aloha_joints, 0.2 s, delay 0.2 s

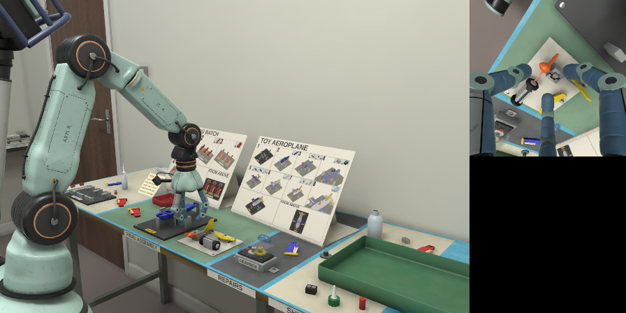R joints 6 3 121 2 45 -17, 364 -34 82, 1 1 -100, 98 18 1, 44, tips 0 -31 146, 26 15 146, -25 15 146. Torso joints 149. Base. Camera -391 -948 518, 71 67 -21, 69 -73 -2
[0.096, 0.046, 2.104, 0.038, 0.785, -0.300, 0.31, 0.000, -0.031, 0.146, 0.026, 0.015, 0.146, -0.025, 0.015, 0.146, 0.149, 0.000, 0.000, 0.000]

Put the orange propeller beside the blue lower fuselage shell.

[0.125, 0.078, 2.134, 0.040, 0.732, -0.376, 0.32, 0.000, -0.031, 0.147, 0.027, 0.016, 0.146, -0.026, 0.016, 0.147, 0.149, 0.000, 0.000, 0.000]
